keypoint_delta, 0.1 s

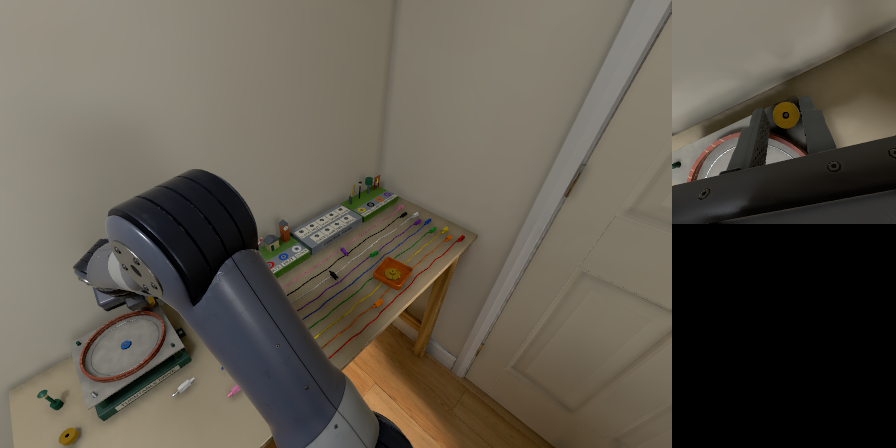R -435 555 432, -27 88 39, 82 0 57, 31. Base. Camera 1428, 0 62 79, 100 0 0

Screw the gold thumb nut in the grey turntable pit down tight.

R512500512486500467465500489 B500500500
